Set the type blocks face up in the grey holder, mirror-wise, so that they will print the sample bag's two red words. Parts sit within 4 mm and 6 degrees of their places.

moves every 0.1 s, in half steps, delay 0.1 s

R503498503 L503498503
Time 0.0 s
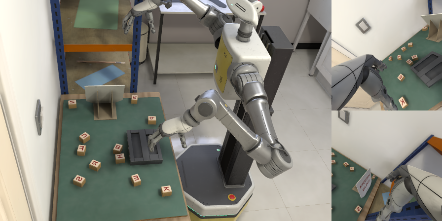C542 R495698602500600500401500488104t509490633i525612635m507613635r489613631e517671689 L531741475500600500599500511104t509510633i525388635m507387635r489387631e629738462

B500505500
B499516500
B497528500
B497532500
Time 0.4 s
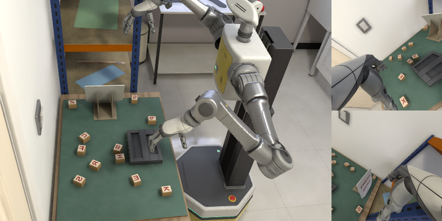C542 R495698600500600500401500488104t509490633i525612635m507613635r489613631e517671686 L531740473500600499599500511104t509510633i525388635m507387635r489387631e629738460

B498525500
L502498499
hold
hold
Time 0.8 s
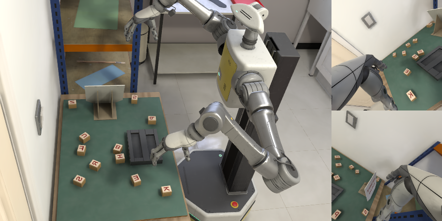C542 R498698587500600501401500488104t509490633i525612635m507613635r489613631e519671677 L533742461500600501599500512104t509510633i525388635m507387635r489387631e631738450

hold
hold
hold
hold
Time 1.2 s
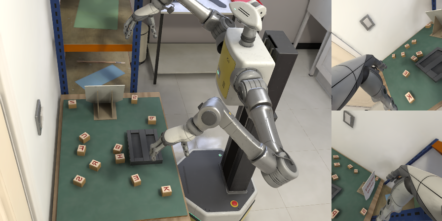C542 R497698591500600500401500488104t509490633i525612635m507613635r489613631e519671677 L533741463500600500599500511104t509510633i525388635m507387635r489387631e631738450

hold
hold
hold
hold
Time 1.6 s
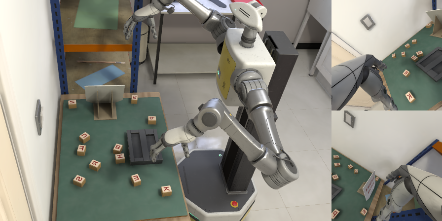C542 R497698591500600500401500489104t509490633i525612635m507613635r489613631e519671677 L533740464500600500599500511104t509510633i525388635m507387635r489387631e631738450

R504494499 L504494499
R503482501e499484496 L503482501e498482501
R503468503e497470499 L501466504e498466501
R502454506e497458499 L502452506e498454501
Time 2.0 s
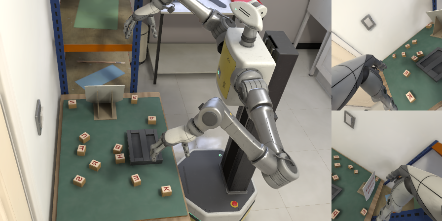C542 R497696590500600500401500488104t509490633i525612635m507613635r489613631e519670677 L533738463500600500599500511104t509510633i525388635m507387635r489387631e631737450

R504446505e501454496 L503446503e497448499
R503446503e501454496 L503444501e497448499
R503448501e501454496 L503448501e497450499
R501454502e499456496 L503452503e497454499
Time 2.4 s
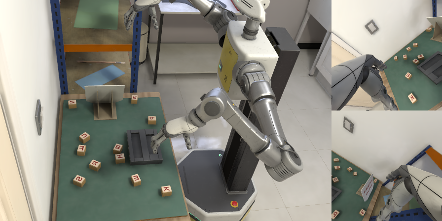C542 R497685590500600500401500489104t509490633i525612635m507613635r489613631e520660677 L533728463500600500599500511104t509510633i525388635m507387635r489387631e630727450

R501456504e499458496 L501454504e498456501
R503456503e497460497 L501454504e498456501
R503456503e497458497 L503456503e500456500
R503452503e499456496 L503452503e500452500
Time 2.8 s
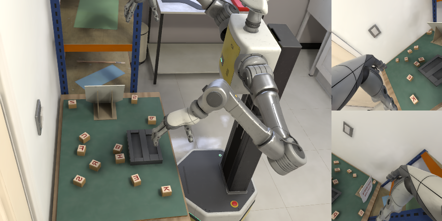C542 R497676590500600500401500488104t509490633i525612635m507613635r489613631e520651677 L533719463500600500599500511104t509510633i525388635m507387635r489387631e630717450

R503454503e499456496 L503454501e500454500
R503454503e499456496 L503452501e497452499
R503458503e497458497 L503456503e498456501
R501460504e497460497 L501458504e500458500
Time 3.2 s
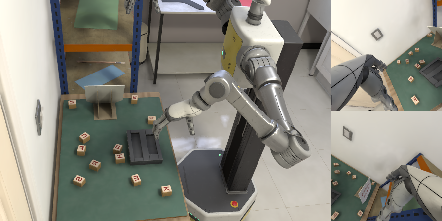C542 R497667590500600500401500488104t509490633i525612635m507613635r489613631e520642677 L533709463500600500599500511104t509510633i525388635m507387635r489387631e630708450

R501470504e496468499 L501470504e501466502
L503484503
hold
R503498501 L503498501
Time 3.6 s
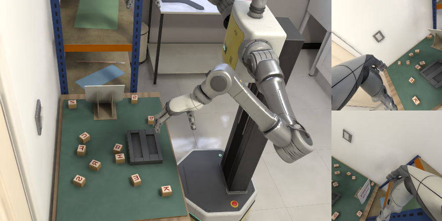C542 R497662590500600500401500488104t509490633i525612635m507613635r489613631e519635677 L533705463500600500599500511104t509510633i525388635m507387635r489387631e631702450

hold
hold
hold
hold
Lr499517501
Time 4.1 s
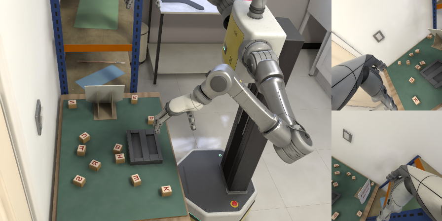C542 R497662590500600500401500488104t509490633i525612635m507613635r489613631e519635677 L533705463500600500599500511104t509510633i525388635m507387635r489387631e631702450

Lr499546491
Li501500500r500566460
Lr501550443
Lr502522452
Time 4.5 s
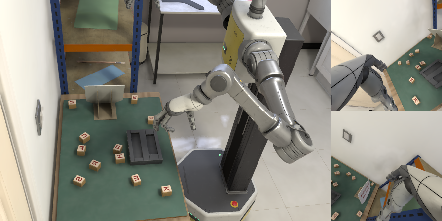C542 R497662590500600500401500488104t509490633i525612635m507613635r489613631e519635677 L533705463500600500599500511104t509510633i525388635m507387635r488447608e631702450

hold
Lr500500493
Lt500497501i500502501m500501500r500500498
L496498508t501494501i500505501m500505500
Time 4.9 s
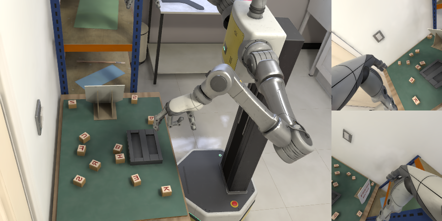C542 R497662590500600500401500488104t509490633i525612635m507613635r489613631e519635677 L533705463500600500599500511104t509510633i526388635m507387635r489457572e631702450

L486498515t501491501i500508501m500508500
L457496535t502490500i500509500m500510500
L428496557t502491499m500510500
L418502564t501491500m500511500
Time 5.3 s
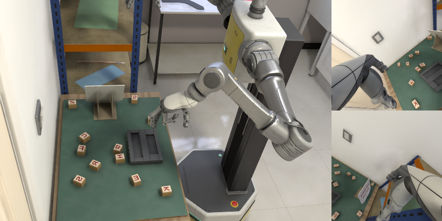C542 R497662590500600500401500489104t509490633i525612635m507613635r489613631e519635677 L527705467501600500599499511085t510499634i525400638m506397635r489457572e628698449

L423508562t501491500i500502498m500511500
L430514556t502490500i500506499m500511500e449428504
L427532555t502490500i500509500m500511500e419494503
L415562563501498504500t501497500i500510500m500505500e385578501
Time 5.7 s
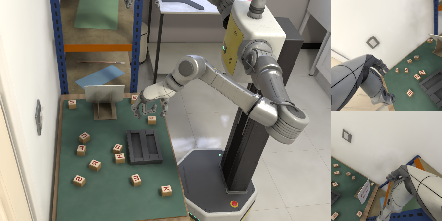C542 R497662590500600500401500489104t509490633i525612635m507613635r489613631e519635677 L510708479501600499599499512064t512488634i526404635m506411635r489457572e617679449

L400590574503496503500t500497500i500511500m500504500
L388612584505486503500t500498500i500505500
L382626590508474504500t500501500i500501500m500501500
L383630594510460505500t501488499i500505500m500507499r500500498
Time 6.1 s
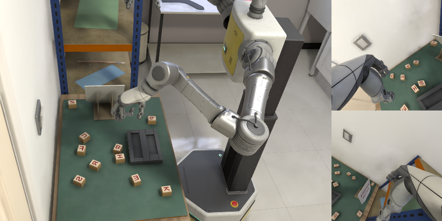C542 R497662589500600500401500488104t509490633i525612635m507613635r489613631e519635677 L490727493501600502598499519052t513484634i526415635m506416635r489457572e593697452

L385630593511452507500t500499500i500502500m501500500r500499500
L386630591511448509500i500501500r500500501
R505498503 L388630588511448509500t499504500r500500501
L389630588510448512500m500499500
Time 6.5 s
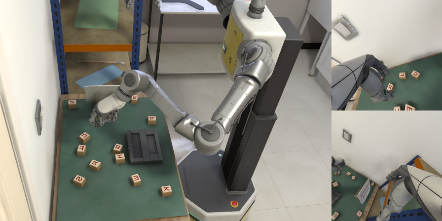C542 R497662590500600500401500489104t509490633i525612635m507613635r489613631e519635677 L465754511495599510587499550048t513481634i526417635m507417635r489456572e567723470

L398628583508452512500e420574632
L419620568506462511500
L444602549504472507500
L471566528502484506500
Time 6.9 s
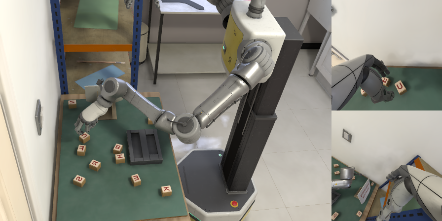C542 R497662590500600500401500489104t509490633i525612635m507613635r489613631e519635677 L445779525487598513568499573050t513482634i526416635m507416635r489457572e550738495

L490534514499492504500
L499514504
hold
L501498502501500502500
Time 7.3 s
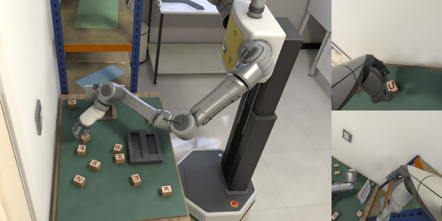C542 R497662590500600500401500488104t509490633i525612635m507613635r489613631e519635677 L442786528484598513564500577050t513482634i526416635m507416635r489457572e548742503

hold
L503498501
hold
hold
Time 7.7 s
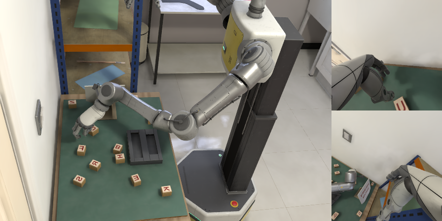C542 R497662590500600500401500488104t509490633i525612635m507613635r489613631e519635677 L442786528484598513564500577050t513482634i526416635m507416635r489457572e548742503

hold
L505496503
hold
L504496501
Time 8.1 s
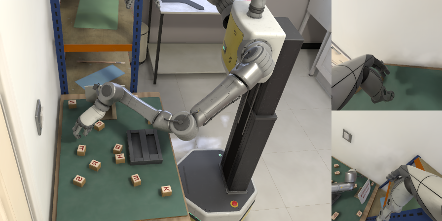C542 R497662590500600500401500488104t509490633i525612635m507613635r489613631e519635677 L443786528484598513564500577050t513482634i526416635m507416635r489457572e548742503

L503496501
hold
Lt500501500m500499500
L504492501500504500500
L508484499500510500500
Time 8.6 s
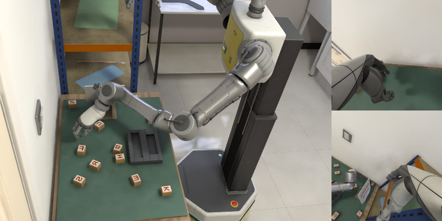C542 R497662590500600500401500488104t509490633i525612635m507613635r489613631e519635677 L443786528484598513564500577050t513482634i526416635m507416635r489457572e549742503

L515476495500528500500
L524472490500548500500e526476437
L534478487499568498500
L539488485499578498500
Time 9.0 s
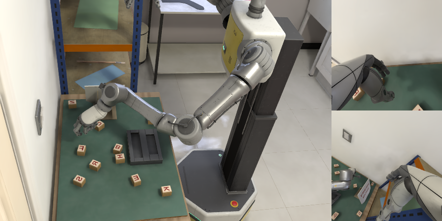C542 R497662590500600500401500488104t509490633i525612635m507613635r489613631e519635677 L446781527488598516581501559051t513483634i526416635m507415635r489457572e552740495

L539494485500584500500
L539496485500584500500
L538496486500584500500
L538496488500584500500
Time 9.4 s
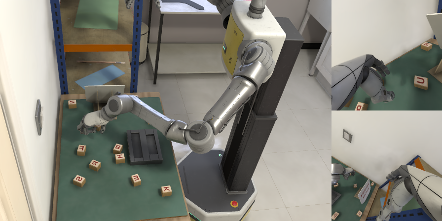C542 R497662590500600500401500488104t509490633i525612635m507613635r489613631e519635677 L454781524499598518600500505051t513483634i526416635m507415635r489457572e561732479

L540496487500584500500
L540494487500584500500
L538494488500584500500
L539494490500584500500
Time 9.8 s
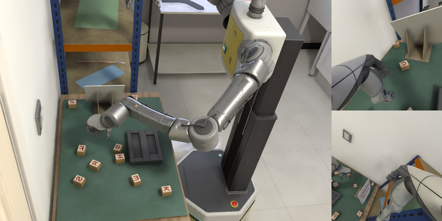C542 R497662590500600500401500488104t509490633i525612635m507613635r489613631e519635677 L462781521509598515585500448051t513483634i526416635m507415635r489457572e562720472

L540496494500584500500
L540498494500584500500
L542502493500584500500
L542506493500584500500
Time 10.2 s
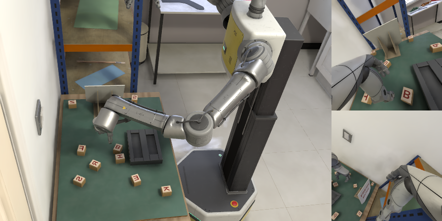C542 R497662590500600500401500488104t509490633i525612635m507613635r489613631e519635677 L470781518515599507542500409051t513483634i526416635m507415635r489457572e557717475

L542510493500584500500
L539512492499580498500
L534510493499568498500
L528510497499554498500e467496536
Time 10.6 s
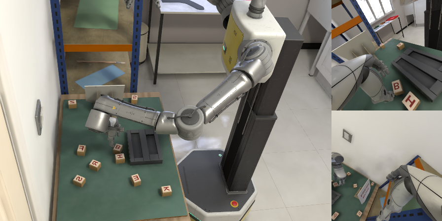C542 R497662590500600500401500488104t509490633i525612635m507613635r489613631e519635677 L479784516515599498482500402051t513483634i526416635m507415635r489457572e548718484

L520508498499534498500
L510504499499516498500
L504500501498506501500
L503498503
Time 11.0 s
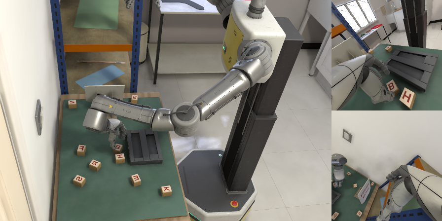C542 R497662590500600500401500488104t509490633i525612635m507613635r489613631e519635677 L481786515515599495466501406051t513483634i526416635m507415635r489457572e546717486

hold
L503498503
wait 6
L502512506
L502528506t500498500i500502500m500502500
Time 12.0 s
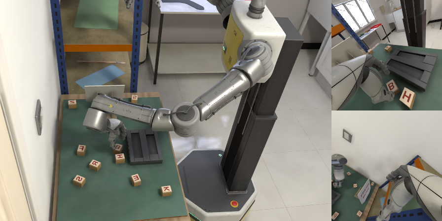C542 R497662590500600500401500488104t509490633i525612635m507613635r489613631e519635677 L481786515515599494466500406051t513483634i526416635m507415635r489457572e546717486

L502536506t501495500i500505500m500505500
L503532501500500500500i500505500
L503520501t501496500i500505500m500505500
L505510503t501497500i500505500m500505500
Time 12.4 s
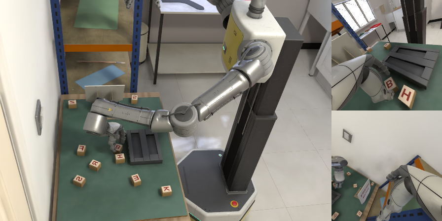C542 R497662590500600500401500488104t509490633i525612635m507613635r489613631e519635677 L481793515515599495466500406042t514479634i526421635m507420635r489457572e545721489

Lt500497500i500505500m500505500
Lt500497500i500505500m500505500
Lt500502500i500501500m500505500
L501496502i500499500m500505500
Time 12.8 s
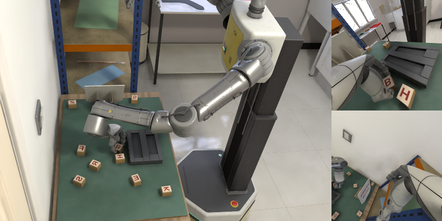C542 R497662590500600500401500488104t509490633i525612635m507613635r489613631e519635677 L481794516515599495466500406036t514477634i526425636m507425635r489457572e545721489

L501486502t500494499i500503499m500501499r500500499
L503472501t501486498i499506499m500502499r500500497
L504448501t502482497i499508498m499504498
L506432505500502500500t501485497r500500497
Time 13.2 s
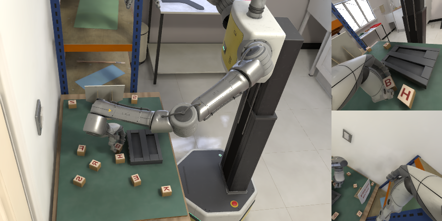C542 R497662590500600500401500488104t509490633i525612635m507613635r489613631e519635677 L481792515515599495466500406035t514477634i526426635m507426635r489457570e545720488

L518434511500512500500t501486497i499509498m499507497r500500497e500468485
L534452521498526501500t501486497r500500497
L557472534496546501500t501486497m500507498r500500497
L578488548494562502500t501486497r500499497
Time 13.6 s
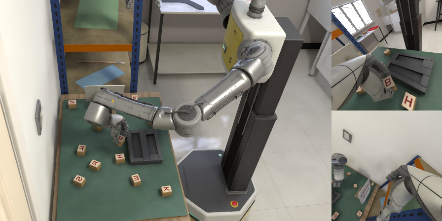C542 R497662590500600500401500488104t509490633i525612635m507613635r489613631e519635677 L484780517513599493458499409033t514476634i525426635m506427635r489456566e547715483

L593498554495574504500t501486497r500499497
L598500557495578506500t501486497r500499497e503490491
L599502553495576506500t501486497r500499497e498478492
L591504549497572503500t501486497e494484500
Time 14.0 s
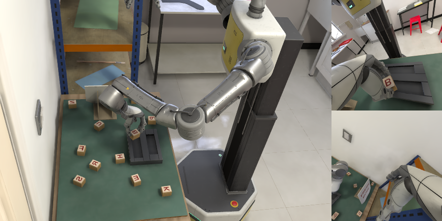C542 R497662590500600500401500488104t509490633i525612635m507613635r489613631e519635677 L501779527504599484420493440033t514476634i526426635m507427635r489455563e550714480

L574504541499558503500t501485497r500499499e491488505
L554504531498542501500t500485497r500499499e487482506
L531502517500524500500t500486497e489484506
Lt500485497
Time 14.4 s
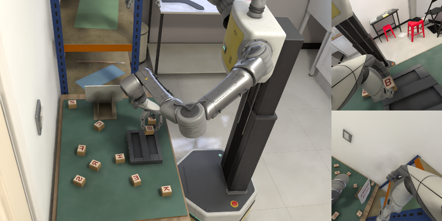C542 R497662590500600500401500488104t509490633i525612635m507613635r489613631e519635677 L516780535493598483403489478033t514476634i526426635m507427635r489454561e549710479

L505500503500502500500t500485497
L503500501500500500500t500485497
Lt500485497
Lt500485497
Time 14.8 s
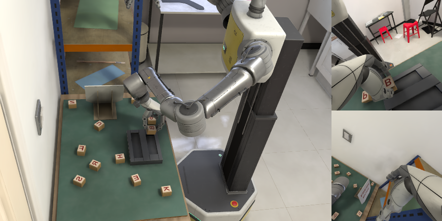C542 R497662590500600500401500488104t509490633i525612635m507613635r489613631e519635677 L517780535493598483402490483033t514476634i526426635m507427635r489454560e549709479

Lt500485497
Lt500485497
Lt500485497
Lt500485497
Lt500485497
Lt500485497
Lt500485497
Lt500485497
Lt500485497
Lt500485497
L502508499500502500500t500485497
L502524499498506501500t500485497
L502532499t499485497
L503530501t499485497
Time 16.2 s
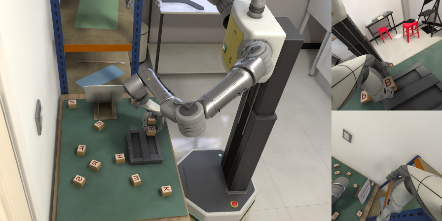C542 R497662590500600500401500488104t509490633i525612635m507613635r489613631e519635677 L517783535492598483402490484033t514476634i526426635m507427635r489454560e549711480

L503522501499502498500t499485497
L506510505501502496500t499485497
L504504505502500493500t499485497m500506498
L499504504503500489500t499485497
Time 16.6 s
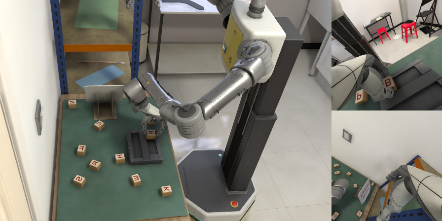C542 R497662590500600500401500488104t509490633i525612635m507613635r489613631e519635677 L517788535494598483401491486033t514476634i526426635m507427635r489454560e548714481

L497508503502500487500t499485497
L497508503501500489500t499485497
L497506505500500494500t499485497
Lt499485497
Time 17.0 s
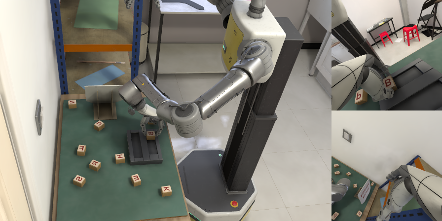C542 R497662590500600500401500488104t509490633i525612635m507613635r489613631e519635677 L517790536502599484401499486033t514476634i526427635m507427635r489454560e546715484

Lt499485497
Lt499485497
Lt499485497
Lt499492499i500504499m500503499
L501500504t500501500i500501500m500501500
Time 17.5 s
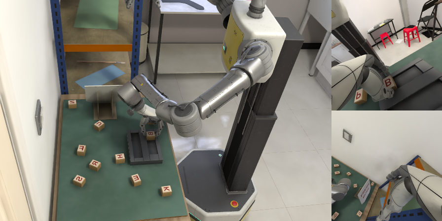C542 R497662590500600500401500488104t509490633i525612635m507613635r489613631e519635677 L517790536503599484401501486033t514476634i526427635m507427635r489454560e546716485

Li500499500m500499500
hold
Lt500501500i500499500m500499500
Li500499500m500499500e494490502
L503490501t499505500i500494500m500495500r500500501e488474502
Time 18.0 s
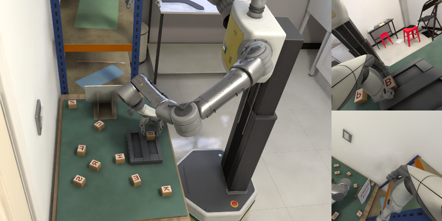C542 R497662590500600500401500488104t509490633i525612635m507613635r489613631e519635677 L517790536503599484401501486037t514478634i526425635m507425635r489454560e546716485

L503476501t499506500i500491500m500490500r500502505e487466500
L501464502t499505500r500501506e492468496
L501456502500498500500t500501500r500501506
L483460505504492501500t500499500r500501506
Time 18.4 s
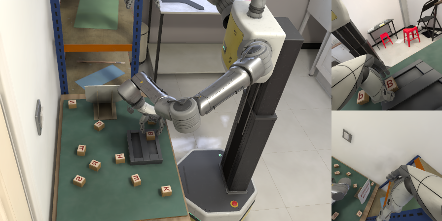C542 R497662590500600500401500488104t509490633i525612635m507613635r489613631e519635677 L516785536502599484401500486052t513484634i526416636m507416636r489455565e544708484

L455474510509482501500r500501505
L417490516514470504500t500499500m499501500
L386498524519458507500t500499500
L366502528522450510500m500501500
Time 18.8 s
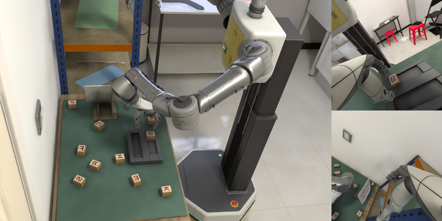C542 R497662590500600500401500488104t509490633i525612635m507613635r489613631e519635677 L507781538503599490403500474051t513483634i526416636m507415636r489456571e542708486

L360506530523446514500e459518563
L363510531522446516500e461514569
L367512530519446519500e460514573
L383514527516452518500e464514577
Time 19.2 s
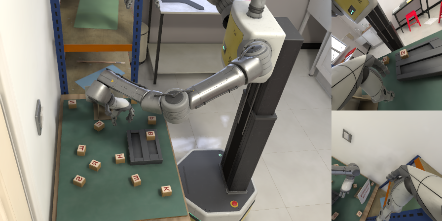C542 R497662590500600500401500489104t509490633i525612635m507613635r489613631e519635677 L479783544497600506419501441050t513482634i526416636m507416636r489456571e535711498

L404514522512462517500
L438510516506474513500
L469506508503486510500
L490502503
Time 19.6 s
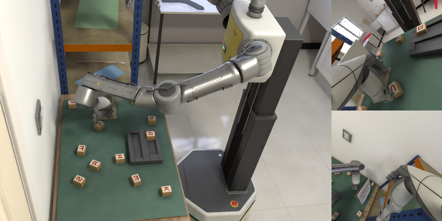C542 R497662590500600500401500488104t509490633i525612635m507613635r489613631e519635677 L458786549486598513438501421050t513482634i526416636m507416636r489456571e529713510

hold
hold
hold
hold
